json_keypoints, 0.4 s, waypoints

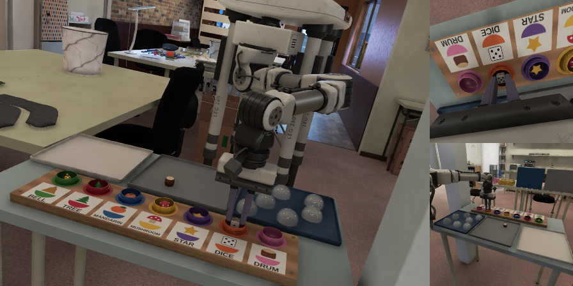R 791 227 51, 0 0 -100, 23 -97 0, 18. Base. Camera 1405 417 411, -87 -38 -32, -45 88 17
{"arm": {"points": [791.4, 227.3, 170.7, 787.1, 245.6, 50.7, 795.8, 208.9, 50.7]}, "base": [0.0, 0.0, 0.000]}

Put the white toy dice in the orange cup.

{"arm": {"points": [791.2, 226.8, 166.6, 787.0, 244.4, 46.6, 795.4, 209.0, 46.6]}, "base": [-0.2, 0.1, 0.000]}
